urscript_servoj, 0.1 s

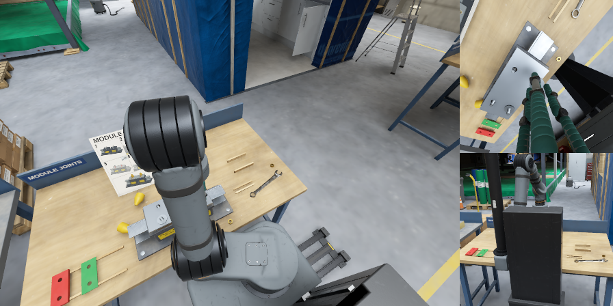R joints -60 76 7 136 -12 43 -15, 369 66 1001, 0 -1 -100, -19 -98 1, 33. Torso joints 804. Base. Camera 8 132 1635, 58 -31 -76, -47 -88 0
servoj([-1.0420, 1.3214, 0.1277, 2.3720, -0.2124, 0.7418, -0.2611])
rq_move(189)
set_torso([0.804])
set_base([0.000, 0.000, 0.0000])

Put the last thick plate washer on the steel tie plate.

servoj([-1.0704, 1.2968, 0.1638, 2.3784, -0.1922, 0.6996, -0.2229])
rq_move(208)
set_base([0.000, 0.000, 0.0003])
